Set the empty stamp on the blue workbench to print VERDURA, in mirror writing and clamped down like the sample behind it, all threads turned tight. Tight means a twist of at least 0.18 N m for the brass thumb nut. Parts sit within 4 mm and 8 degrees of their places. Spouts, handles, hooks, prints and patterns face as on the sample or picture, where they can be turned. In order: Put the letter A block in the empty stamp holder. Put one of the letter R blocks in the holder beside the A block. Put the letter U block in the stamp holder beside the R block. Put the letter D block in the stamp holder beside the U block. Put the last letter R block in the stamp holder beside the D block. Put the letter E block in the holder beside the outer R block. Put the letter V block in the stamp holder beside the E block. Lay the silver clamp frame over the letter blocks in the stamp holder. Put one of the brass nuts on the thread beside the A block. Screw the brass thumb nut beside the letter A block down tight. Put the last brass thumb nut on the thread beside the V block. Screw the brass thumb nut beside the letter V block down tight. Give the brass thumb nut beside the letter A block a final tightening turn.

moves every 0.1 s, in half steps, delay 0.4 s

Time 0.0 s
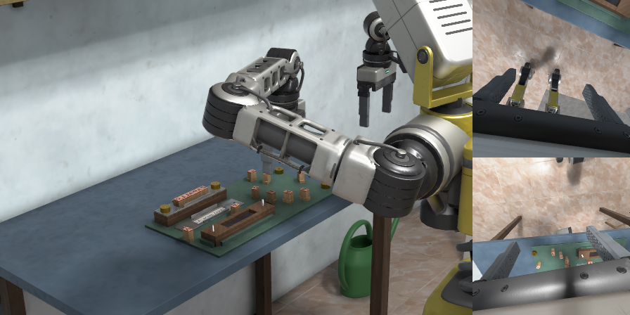C521 R580652694500600500443500418110e652594693 L522658642500600500557500582110e496605575

hold
B504500499
B514500495
B528500490
B540499486
B550499482
B557499480
B560499479
B560499479
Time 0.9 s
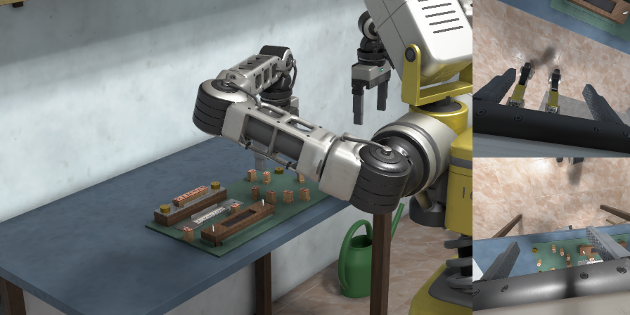C521 R575652699500600500441500419110e649594696 L517658648500600500559500581110e491605580

B556499480
B549499483
B539499486
B527500490
B513500495
